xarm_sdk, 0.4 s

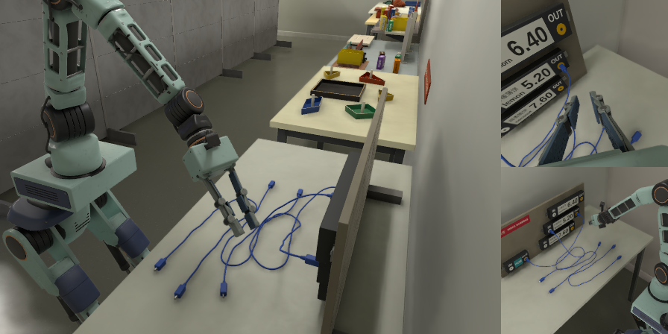R 600 -125 189, 65 -34 -68, -47 -89 0, 28. Base. Camera 845 -712 666, -32 82 -48, 93 38 2
arm.set_servo_cartesian([600.2, -125.4, 188.7, -179.6, -47.1, -28.0])
arm.set_gripper_position(171)
base.move(0.0, 0.0, 0.0)

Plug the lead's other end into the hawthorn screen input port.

arm.set_servo_cartesian([551.5, -105.9, 149.5, -180.1, -47.9, -44.9])
